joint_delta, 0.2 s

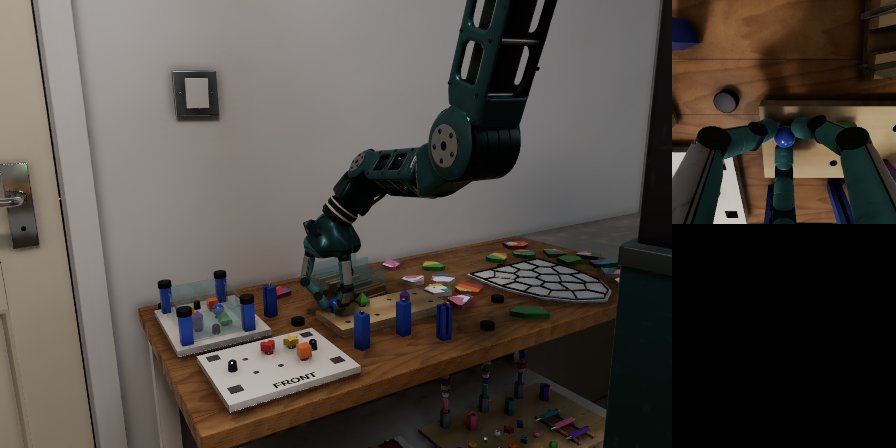R joints 13 11 73 38 -68 107, 470 -23 38, 0 0 -100, -64 -77 0, 16, tips 0 -16 152, 15 8 152, -14 8 152. Torso joints 806. Base. Camera -234 516 381, 77 -60 -22, -62 -78 -3

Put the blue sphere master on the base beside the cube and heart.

R500499508498495504485t500508497i490494495m511494495
